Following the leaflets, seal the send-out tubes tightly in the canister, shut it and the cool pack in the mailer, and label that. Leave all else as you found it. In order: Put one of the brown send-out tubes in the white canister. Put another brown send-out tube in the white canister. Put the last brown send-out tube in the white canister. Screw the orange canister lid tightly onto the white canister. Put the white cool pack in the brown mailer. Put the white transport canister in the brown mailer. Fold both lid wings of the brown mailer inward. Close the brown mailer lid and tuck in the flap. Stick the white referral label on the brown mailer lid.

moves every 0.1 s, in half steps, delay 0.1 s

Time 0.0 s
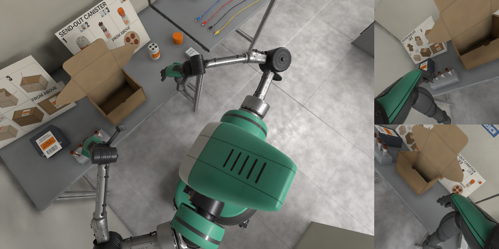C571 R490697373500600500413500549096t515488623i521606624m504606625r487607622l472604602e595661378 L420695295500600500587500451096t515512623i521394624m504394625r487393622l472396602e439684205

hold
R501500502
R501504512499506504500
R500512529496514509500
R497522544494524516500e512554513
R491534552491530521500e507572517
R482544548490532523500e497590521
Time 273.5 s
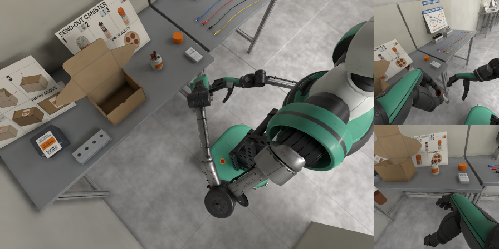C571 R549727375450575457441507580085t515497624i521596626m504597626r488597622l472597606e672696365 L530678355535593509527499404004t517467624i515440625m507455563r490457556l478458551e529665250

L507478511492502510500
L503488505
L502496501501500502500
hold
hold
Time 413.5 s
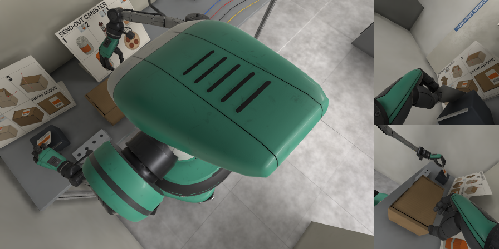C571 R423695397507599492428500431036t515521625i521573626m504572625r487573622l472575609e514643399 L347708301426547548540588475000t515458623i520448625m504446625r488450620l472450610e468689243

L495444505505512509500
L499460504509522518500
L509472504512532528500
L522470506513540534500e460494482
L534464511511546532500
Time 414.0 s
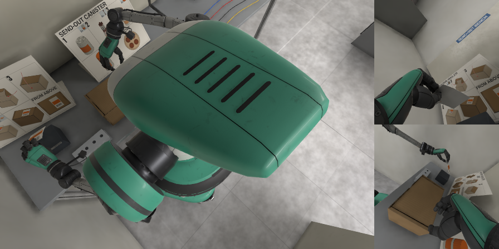C571 R423695397507599492428500431036t515521625i521573626m504572625r487573622l472575609e514643399 L347696303430533563523594475000t515458623i520448625m504446625r488450620l472450610e462689238

L544454517505550526500e458488468
L538444527493548514500e460486465
L524436537478544502500e450476451
L510430551464536489500e429458430
L503434565455524481500e408436413
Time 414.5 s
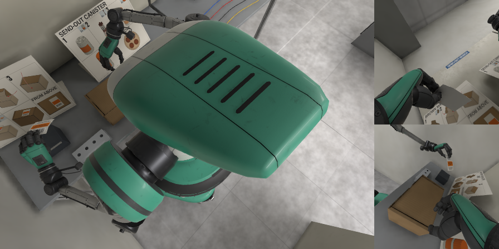C571 R423695397507599492428500431036t515521625i521573626m504572625r487573622l472575609e514642399 L356683310455530584499594466000t515458623i520448625m504446625r488450620l472450610e449683227

L515446579459510480500e412428418
L543464590471498485500e431434438
L575482594486486493500e463454462
L602498595498476501500
L617510589508470506500
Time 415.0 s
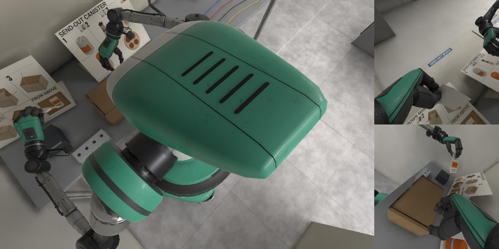C571 R422695396507599492428500431036t515521625i521573626m504572625r487573622l472575609e514643399 L364675329464555575509582443000t515458623i520448625m504446625r488450620l472450610e435670214

L621516581515468510500
L617518574516468512500e625590578
L607518566516468512500e621574581
L600518562516470512500t502489496i500510496e585546570
L602520562519468516500e558532567
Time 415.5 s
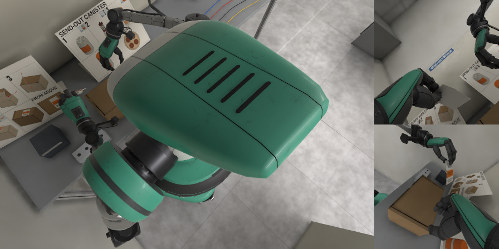C571 R423695397507599492428500431036t515521625i521573626m504572625r487573622l472575609e514643399 L393679349438543566516589457000t515458623i520448625m504446625r488450620l472450610e457685229

L606522563519466518500e537526575
L593518554517470516500e515520572
L571514541512476513500e500512560
L544510525506484509500e499508544
L527508517505490505500
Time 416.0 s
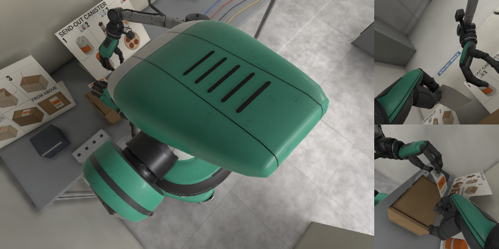C571 R423695397507599492428500431036t515521625i521573626m504572625r487573622l472575609e514642399 L415682362419525553513596474000t515458623i521448625m504446625r488450620l472450610e462690245

L520506511503492503500
L519504509503494503500
L514502507502496501500
hold
hold
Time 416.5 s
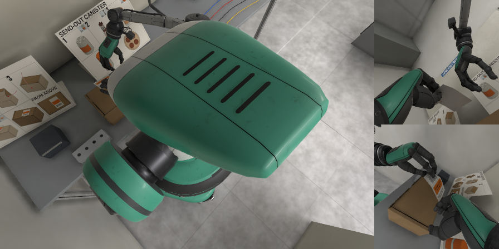C571 R423695397507599492428500431036t515521625i521573626m504572625r487573622l472575609e514643399 L419683365415521549512597478000t515458623i521448625m504446625r488450620l472450610e464690250

hold
hold
hold
L502516499503498497500
R499500496 L502534499507498494500
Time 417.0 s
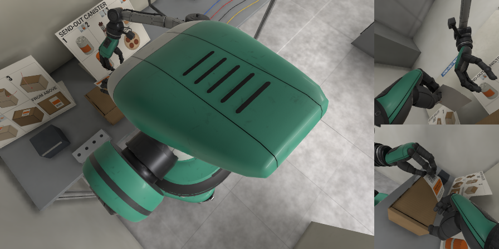C571 R423695397507599492428500431036t515521625i521573626m504572625r487573622l472575609e514643399 L419684364416522549513597479000t515458623i521448625m504446625r488450620l472450610e464690250

R488506480 L504544501506498492500
R474514459 L504542499506498492500
R462518442 L503540497
R456520437500502500500e468504482 L503538495
R455522433 L508538492
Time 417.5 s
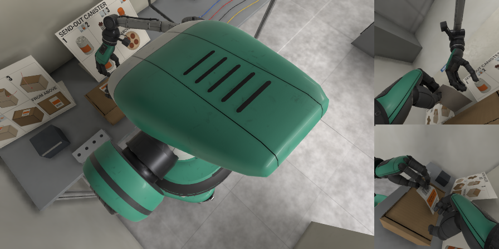C571 R416698387507599492428500431036t515521625i521573626m504572625r487573622l472575609e509644396 L420695364416524549517597483000t515458623i521448625m504446625r488450620l472450610e465691252

R458524437 L511538489
R468530449 L511538489
R479538466 L510534491
R490540484 L505522495
R497536495
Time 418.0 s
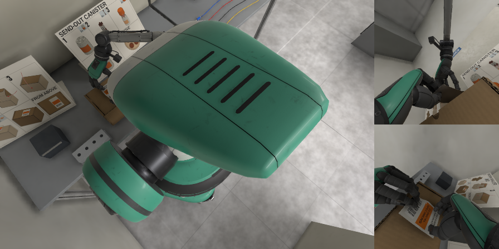C571 R409706375508599492428500431036t515521625i521573626m504572625r487573622l472575609e502647390 L423703362416524549517597483000t515458623i521448625m504446625r488450620l472450610e465691252

R500522500 L500500500
hold
hold
Rm500501502
Rm500502502 Lm501505498
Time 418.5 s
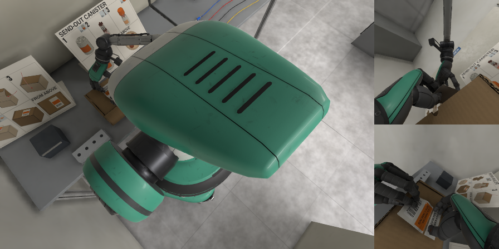C571 R409708375507599492427500431036t515521625i521573626m504571624r487573622l472575609e502648389 L422703362416524549517597483000t515458623i521448625m504446625r488450620l472450610e465691252

Rt499501499 Lt501494498i500505498m500502499
Lt500499500i500500501m499500500
Rm500503502 Lt500501500i500499500m500499500r500499500l500499500
Rm500504502 Lt500502500i500498500m500498500r500498500l500498500
Lt500502500i500494501m500497500r500497500l500497500
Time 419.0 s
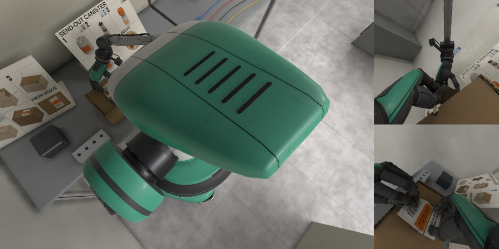C571 R408708375506599492427499431035t515522624i521573626m504570624r487573622l472575609e502648389 L423703362416524549517597483000t515460624i521447626m504445625r488450620l472450610e465691252

Rm500505503 Lt500502500i500496500m500496500r500496500l500496500
Rt500500501 Lt500507500i500494499m500494500r500491501l500491500
Lt500509500i500495499r500491501l500491500
Rm499506503 Lt501509501l500495499
Lt501507500l500495500
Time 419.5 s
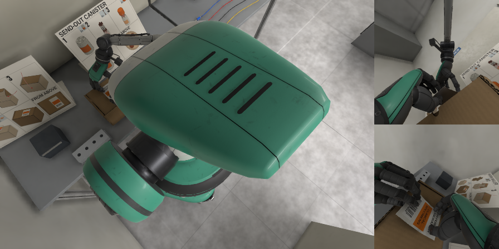C571 R409708375506599492427499431035t515522625i521573626m504571625r487573622l472575609e502648389 L423703362416524549517597483016t515469624i521439625m504438625r488439621l472440609e465691252

L499498498t501504500
Rt501499500m500507503 L507496494t501503500
L513496486t500502501
L521496480t500499501e503498481
Rm499508503 L530498471t499496500
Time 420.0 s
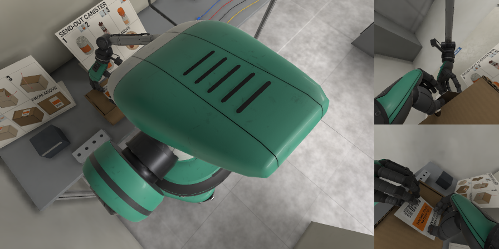C571 R408708375506599492428499431035t515522625i521573626m504571625r487573622l472575609e502648389 L424703360416524549517597483022t517475625i521438625m504438625r488438621l472436610e466690251

L534498466t498494499
L530498471t498494499
L515498486t499496499
Lt500497499
hold
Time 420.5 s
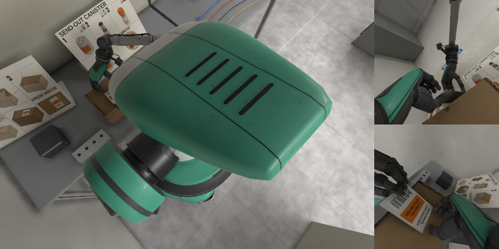C571 R409708375506600492427499431037t516521625i521573626m503573625r487573622l472575609e502648389 L430702354416524549517597483016t515469624i521438625m504438625r488438621l472436610e468690245

hold
hold
hold
Rm500505502 L496502501t500501501
L494502502
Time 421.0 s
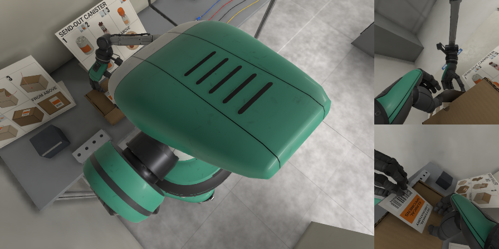C571 R409708375506599492427498431037t516521625i521573626m504573625r487573622l472575609e502648389 L430702354416524549517597483015t515468624i521438625m504438625r488438621l472436610e468690245

hold
hold
hold
Lt500494500i500505500m500505500r500504500l500506500
hold
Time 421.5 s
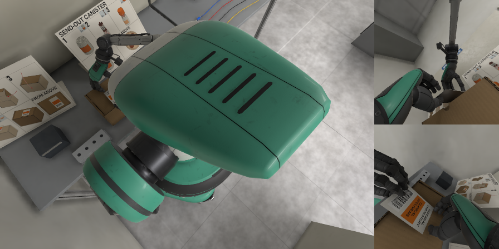C571 R409708375506599492427498431037t516521625i521573626m504573625r487573622l472575609e502648389 L429702354416524549517597483014t515468625i521439625m504439625r488439621l472437610e468690245

Rm500504502 Lt500494500i500505500m500505500r500505500l501506500
Lt500494500i500506500m500505500r500505500l501506500
Lt500494500i500505500m500505500r500505500
Li500505500m500505500r500505500
Lt500495498i500502499m501500500r500506500l500503499
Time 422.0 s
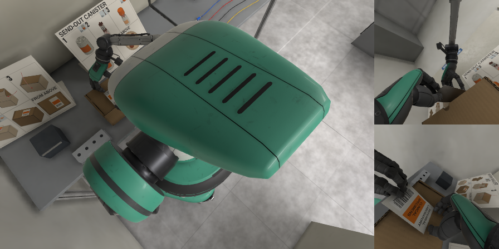C571 R409708375506599492427498431037t516521625i521573626m504573625r487573622l472575609e502648389 L429702354416524549517597483000t515460625i521446626m504446625r487446621l473446610e468690245

Lt501488495i500506497m501501498
Lt502482493i499508496m501502498l500502500
Lt502483493i499509496m500504497
Li499510496m500505498l500501500
R502510501 Lm500506498
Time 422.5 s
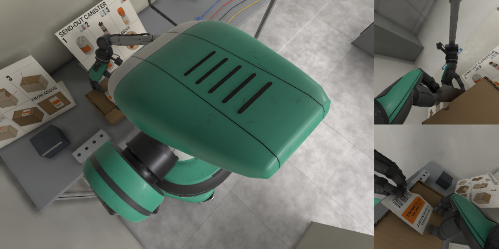C571 R409708375506599492427498431037t516521625i521573626m504573625r487573622l472575609e502648389 L429702354416524549517597483000t515457624i521446625m504446625r487451622l473449609e468690245

R499496504 L499492502
R496478507 L499484502
R491456513m499503502 L498476501
R488444516m500498499 L500474500
R487450514m500496498 L497476503
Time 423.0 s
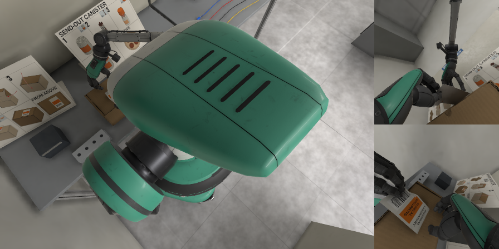C571 R407701378507599492428500431038t516521625i521573626m504576627r487573622l472575609e501645390 L429698355416524549518597483000t515457624i521447625m504446625r487451622l472450609e468689244

R490466509 L493484506
R495482505m500498499 L493492506
hold
hold
R500500500
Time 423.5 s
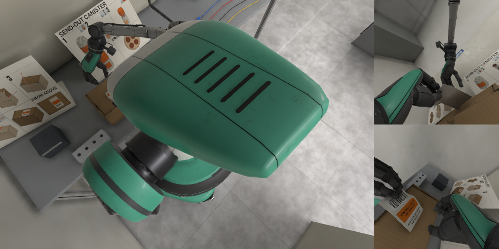C571 R406696379507599492428500431037t516521625i521573626m504573625r487573622l472575609e499643390 L428696356416524549517597483000t515457624i521447625m504446625r487451622l472450609e468690245

hold
hold
hold
L502500499
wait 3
L496486507499498502500
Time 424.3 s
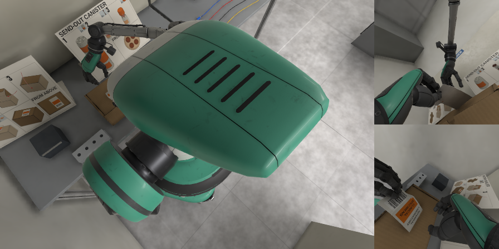C571 R406696379507599492427500431037t516521625i521573626m504573625r487573622l472575609e499643390 L428696356416524549517597483000t515457624i521447625m504446625r487451622l472450609e468690245

L490476515495494505500t502486495m500505497
L481478528494494508500
L476492535492494508500
L479508530493496506500
R500502500 L487522520495498503500
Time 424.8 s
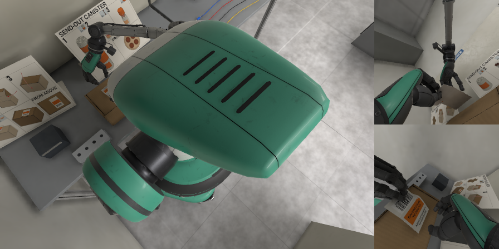C571 R406696379507599492427500431037t516521625i521573626m504573625r487573622l472575609e499643390 L424693361413521544513597479000t515457624i521447625m504446625r487451622l472450609e468690251

R505518495505500503500 L499534504e489502511
R509536489508500506500 L509540494e491502505
R511546489508500506500 L511540489
R506542492503500505500e513516501 L509536489
R503540497e503510497 L505524495
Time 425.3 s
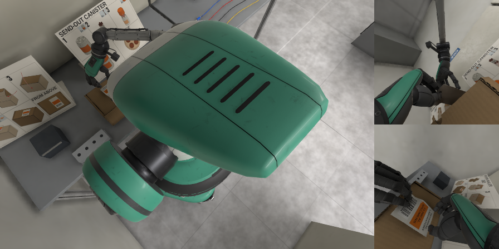C571 R407703378504600496427500431037t516521625i521573626m504573625r487573622l472575609e503647390 L425702361412521544512597478000t515457624i521447625m504446625r487451622l472450609e466691253

R500532500
R499520498 L500500500
hold
Rt498501500
R501508502500500500500
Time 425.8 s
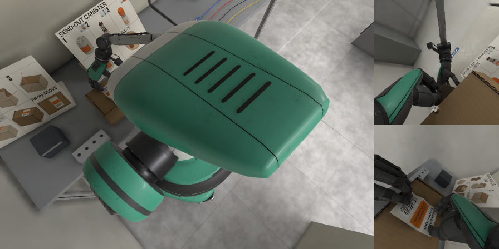C571 R407708377503600497427500431037t516520625i521573626m504572625r487573622l472575609e502647390 L425704361412521544512597477000t515457624i521447625m504447625r487451622l472450609e466691253

Rt498502500
Rm500501501 Lt501493497i500505498m500503498
Lt500499500i500501500m500501500
Rt498502499 Lt500501500i500499500m500499500r500499500l500499500
Lt500501500i500498500m500498500r500498500l500498500
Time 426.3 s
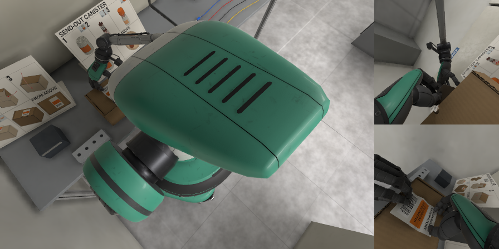C571 R407708377503600497427500431037t516520625i521573626m504572625r487573622l472575609e502647390 L425704361412521544512597478000t516459625i521446626m503446625r487451622l472449609e466691253

Rt498502499 Lt500502500i500497500m500497500r500497500l500497500
Lt500502500i500497500m500496500r500496500l500496500
Rt499501500m500502501 Lt499509499i500493500m500493500r500493500l500490500
Lt499510499m500495500r500492500
Lt499509499i500496500r500491500l500493500
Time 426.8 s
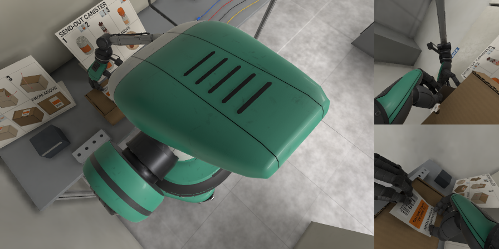C571 R407708377503600496428499431035t514522624i521572626m504571625r487573622l472575609e502648390 L425704361412521544512597478010t516465624i521441625m503440625r488445621l472441609e466691253

Rm500503501 Lt499506500l500496500
L503500497r500497500
L508498492
Rm500503502 L514498484t498503500
Rt500499501 L521498478t498502500
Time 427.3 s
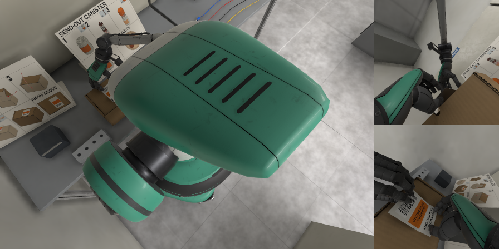C571 R407708377503600496427499431035t515523624i521573626m504572625r487573622l472575609e502648390 L426703360412521543512597478018t516471624i521438625m503439625r487438621l472436609e467690252

L528500472
L529500469t499499501
L522500475t500498501
Rt501499500 L511500487
Rm499504502 Lt500497500
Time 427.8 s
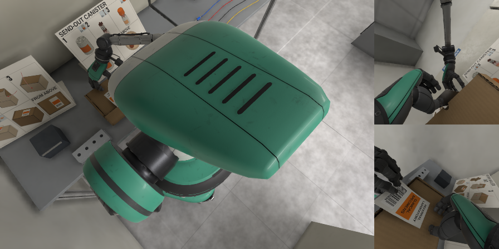C571 R407708377502600497427499431035t514522625i521573626m504572625r487573622l472575609e502648390 L432703354413521544512597478018t514471625i521438625m503439625r487438621l472436609e470690246

hold
Lt501498500
hold
Rm500505502
L499500502t501499499
